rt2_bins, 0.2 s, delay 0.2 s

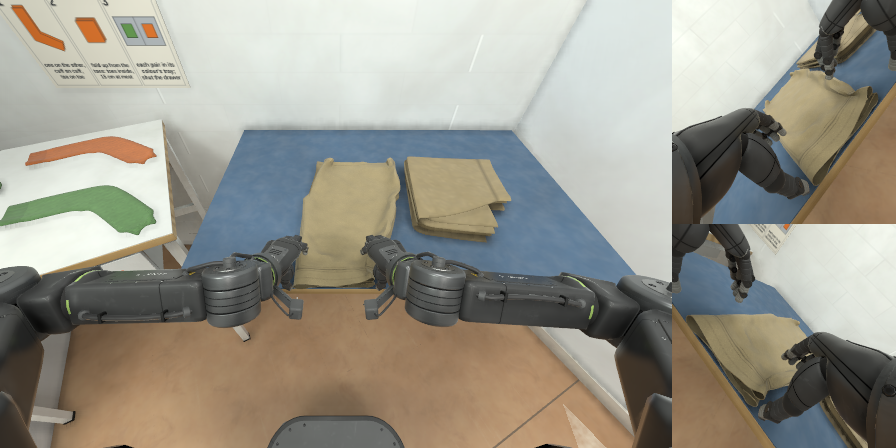R 414 -75 79, 23 7 -97, 92 30 24, 67, tips 13 0 104, 17 79 107, 3 80 105, -11 79 102, -23 80 90. L 414 81 80, 23 -7 -97, -93 29 -24, 65, tips 13 -1 104, 18 -78 105, 3 -79 105, -11 -79 103, -23 -79 90. Base. Head 0 49. Camera 131 0 539, 66 0 -75, 0 -100 0

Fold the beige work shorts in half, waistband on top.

0 128 128 116 127 128 126 64 128 136 128 128 128 129 128 126 128 128 128 128 128 128 128 128 128 115 129 127 130 48 128 128 128 128 128 128 128 128 128 128 128 128 128 128 128 128 128 128 128 128
